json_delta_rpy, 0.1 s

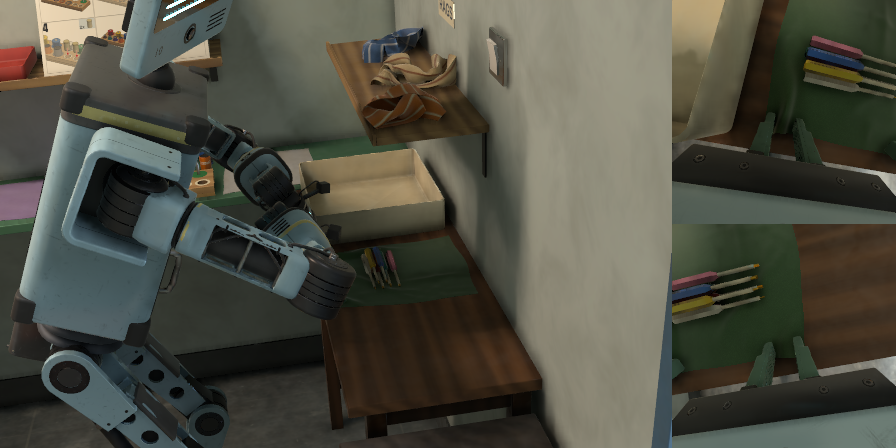R 395 -15 16, 52 1 -86, 1 -100 0, 27. L 398 165 17, 51 1 -86, 0 -100 -1, 27. Base. Camera 254 -1623 994, 8 89 -45, 99 -13 -8

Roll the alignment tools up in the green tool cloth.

{"right": {"position": {"x": 0.1, "y": 1.9, "z": 0.0}, "grip": 0.20}, "left": {"position": {"x": 0.1, "y": -1.3, "z": 0.0}, "grip": 0.20}}
